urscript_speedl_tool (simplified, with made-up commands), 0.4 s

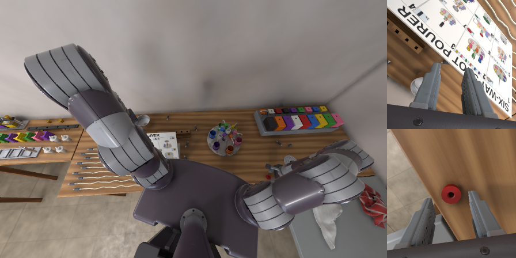R 509 882 142, 0 100 0, 19 0 98, 48. L -315 593 329, 0 100 0, -79 0 -61, 32. Base. Camera 922, 0 87 49, 100 0 0

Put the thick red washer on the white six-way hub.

right: speedl(in_tool([0.002, 0.000, 0.066, 0.00, 0.00, 0.00]), a=5)
right: rq_move(124)
left: speedl(in_tool([0.000, -0.001, 0.000, 0.00, 0.00, 0.00]), a=5)
left: rq_move(169)
set_base([0.000, 0.000, 0.000])
